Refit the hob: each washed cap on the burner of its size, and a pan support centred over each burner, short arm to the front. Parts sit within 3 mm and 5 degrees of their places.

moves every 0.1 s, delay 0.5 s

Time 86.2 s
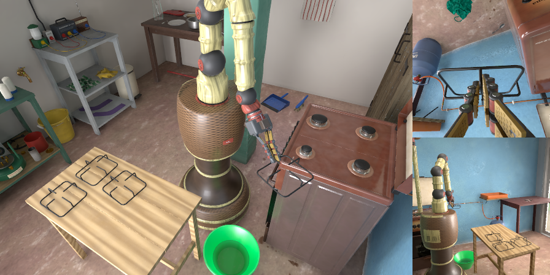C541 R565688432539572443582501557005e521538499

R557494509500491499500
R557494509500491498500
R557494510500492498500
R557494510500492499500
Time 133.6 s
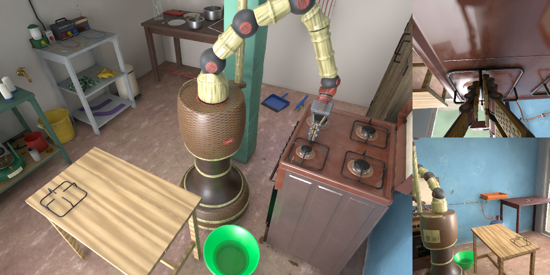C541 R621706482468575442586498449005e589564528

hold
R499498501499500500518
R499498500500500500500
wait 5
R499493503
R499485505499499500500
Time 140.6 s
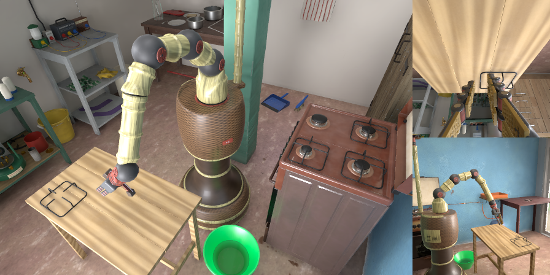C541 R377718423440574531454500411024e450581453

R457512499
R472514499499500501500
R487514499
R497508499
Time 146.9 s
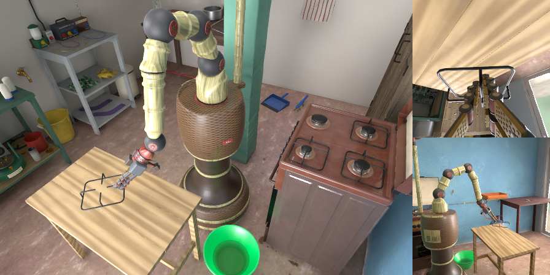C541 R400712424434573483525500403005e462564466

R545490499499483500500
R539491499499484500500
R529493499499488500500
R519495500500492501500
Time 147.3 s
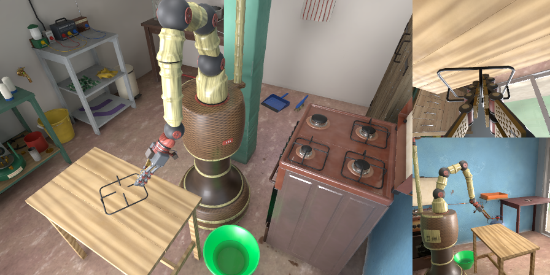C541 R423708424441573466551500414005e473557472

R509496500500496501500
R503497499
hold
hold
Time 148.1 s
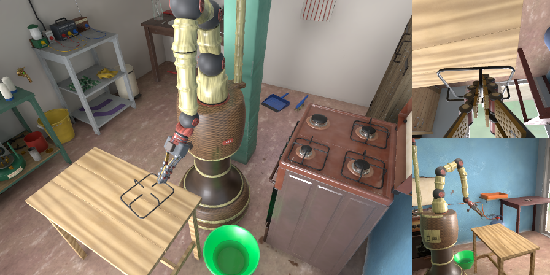C541 R445705423454573450573501432005e483551478

R546490501499480500500
R547490501500480500500
R546491502500480500500
R546490502499480500500
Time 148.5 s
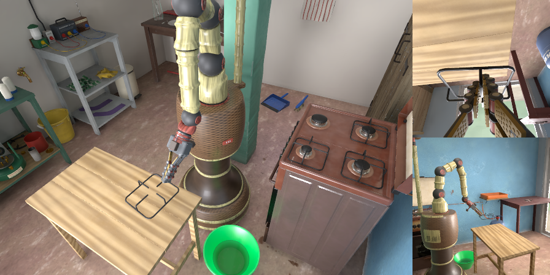C541 R451703423458573446580500439005e485550480

R546490502499479499500
R546490502500479499500
R545490502500479500500
R544490503499480500500
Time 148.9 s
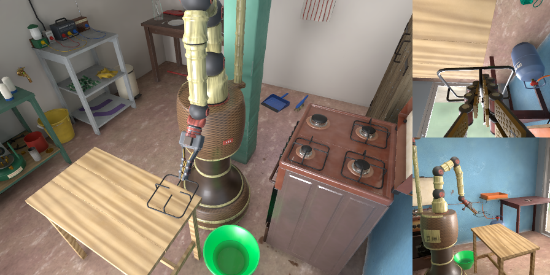C541 R470700423475573436593501464005e491547485

R544490504499480500500
R544490504499479499500
R544490505499479499500
R543490506500479499500
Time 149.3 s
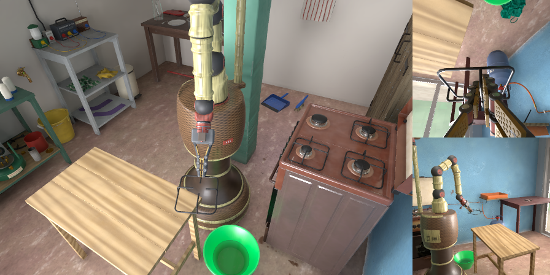C541 R489697423494573432600501493005e495544489

R543490508500479500500
R543491509499479499500
R543492511499480499500
R542492512499480499500
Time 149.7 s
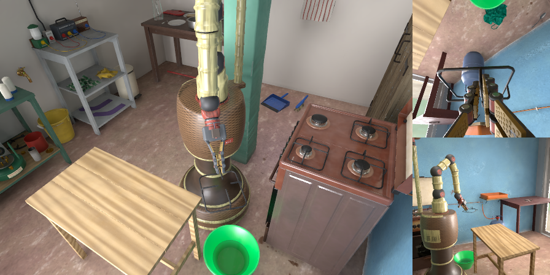C541 R508693424514573433598501522005e499541493

R541494514499480499500
R541495516499479499500
R540496517500479499500
R539495518500479499500
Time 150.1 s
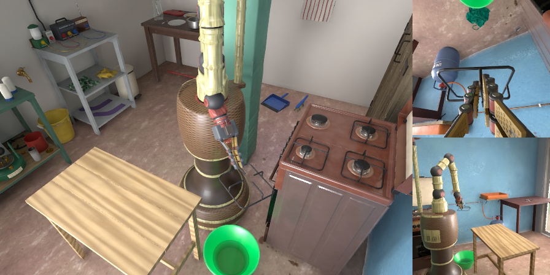C541 R527690427533573441587501550005e502538494

R538496520500480499500
R538496522499480499500
R537495524499479498500
R536495525500479498500
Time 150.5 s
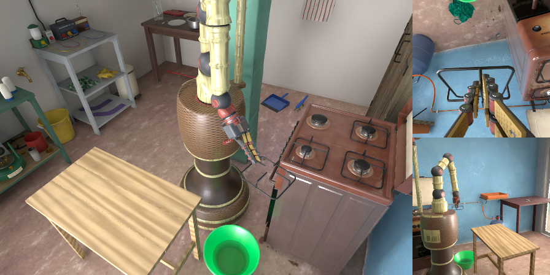C541 R544689432549573453569501573005e506537494

R534496525500480499500
R534496526500480499500
R534496528500480498500
R533496529500479498500
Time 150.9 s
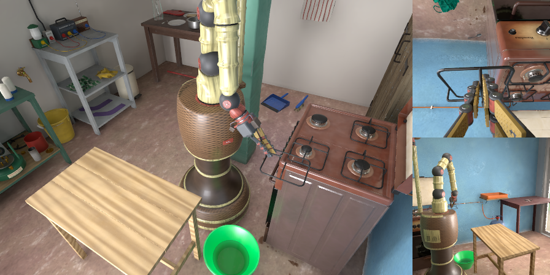C541 R561688441560574469545502589005e511536492

R532495529500479499500
R531495530500480499500
R532495530500480498500
R532496530500480498500
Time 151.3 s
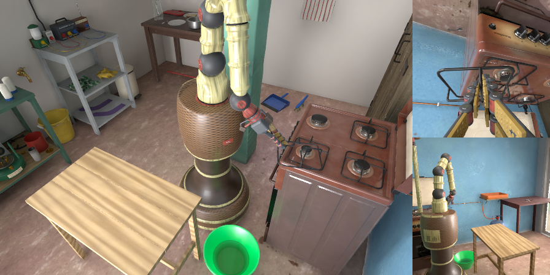C541 R576687451566574488517501599005e518536491

R532496530501480499500
R532495531501480499500
R532495532501480499500
R532495532500480498500
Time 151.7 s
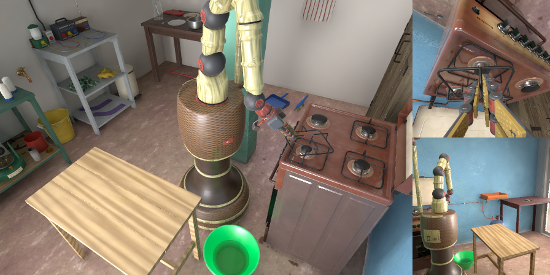C541 R590686464567574508487501599005e525536490

R533495532500480498500
R534495532501480498500
R535495533501480499500
R535496533501480499500
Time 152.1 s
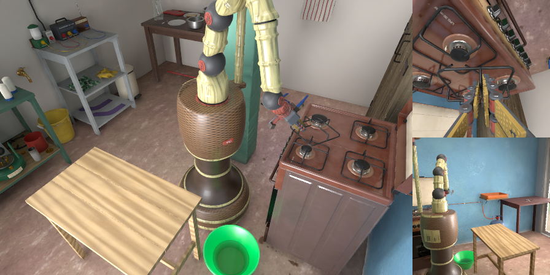C541 R605685476561574528459500591005e535538491

R534497532501481499500
R530499529501484498500
R521502521501488498500
R511504512501492499500
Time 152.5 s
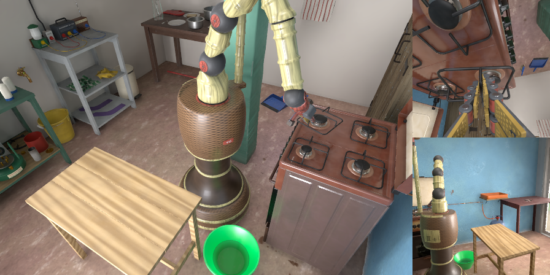C541 R619684490551574544434500575005e546540493

R504502505
hold
R499498501500500498500
hold
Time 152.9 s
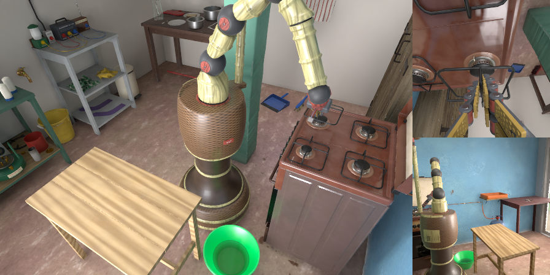C541 R634685503537574557416500554005e560546496

hold
R498498500501500500500
R498498500
R499504500
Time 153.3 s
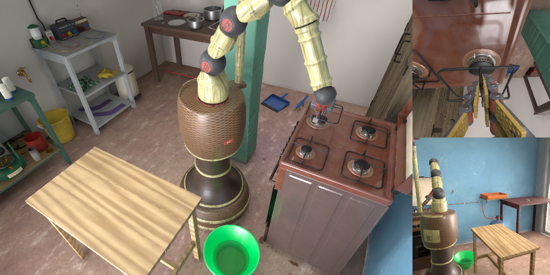C541 R636686505535573559414500552005e562547496

R500514499
R500524499501501499500
R500531499501501499500
R499530500
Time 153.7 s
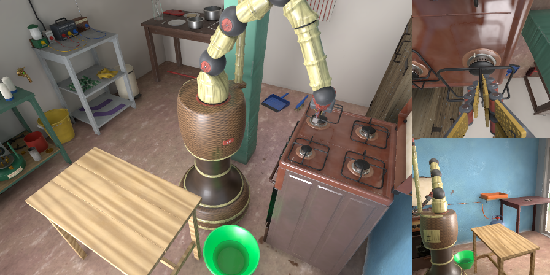C541 R635686505535573559414500551005e562547496

R498525500
R497516501
R496509502
R496504502
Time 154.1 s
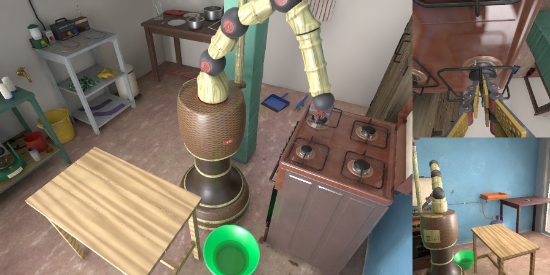C541 R636694504536572559414500552005e566551494

hold
hold
R499498500
hold
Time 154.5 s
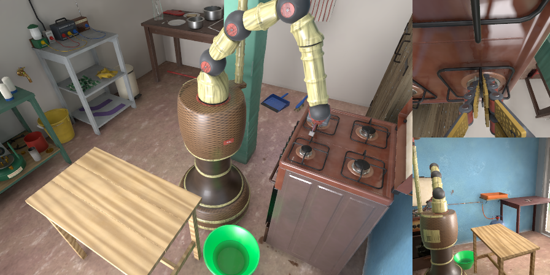C541 R636705504536572559415500552005e571559490

hold
hold
R499498501500500500518
hold
hold
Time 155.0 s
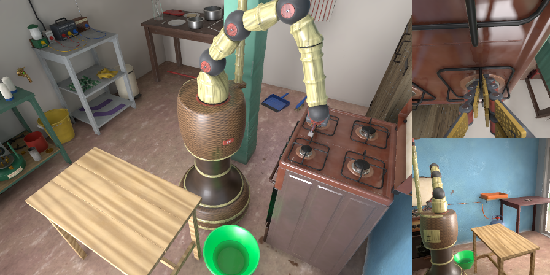C541 R635705504536572559415500552005e571560489

hold
hold
hold
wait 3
R497492499
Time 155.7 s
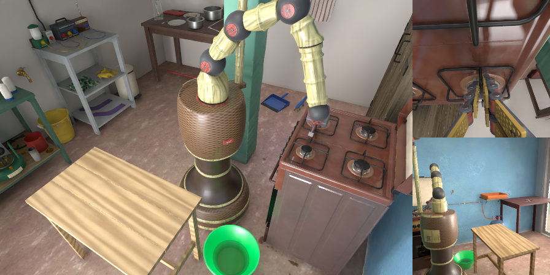C541 R635705504536572559414500552007e571560490

R495483496
R492470492
R491459488
R490451485
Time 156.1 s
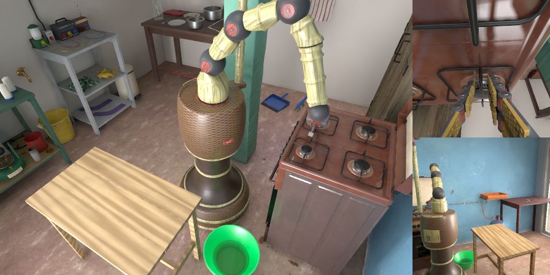C541 R635705504536572559414500552024e571560490

R489449483500500500540
R490451483500500500540
R490456485500500501540
R492465488500499501540
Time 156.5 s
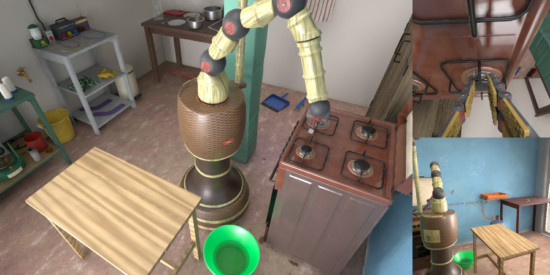C541 R633697502536572559415500552024e568556490

R494475492501499500540
R497486496501500500540
R498493498500500500540
R499498500500500500540
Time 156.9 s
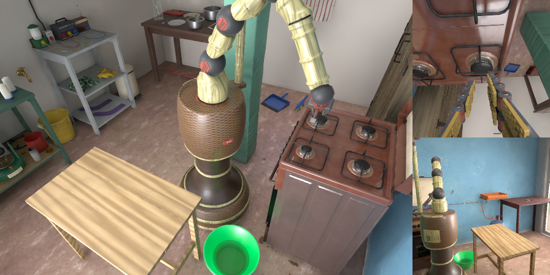C541 R629677495537572558415501552024e555543494

R499499501500500500540
R498499501500500500540
R498498500500500500540
R498498500500500500540
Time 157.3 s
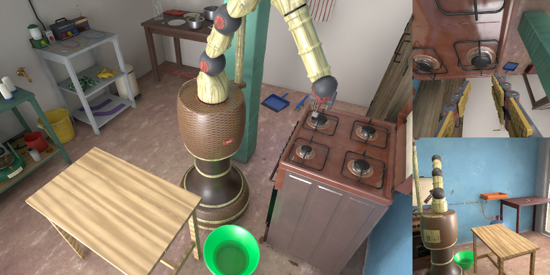C541 R627668492536572559415500552045e549538496

R499498500500500500540
R499498501500500500538
hold
hold
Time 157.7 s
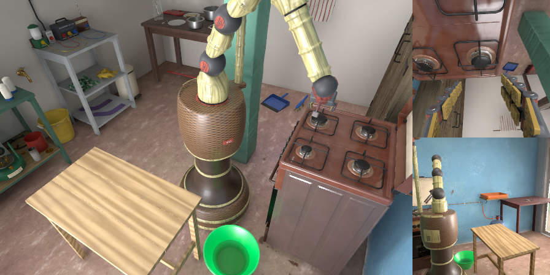C541 R627668492536572559415500552081e549538496

hold
R497498500
hold
hold
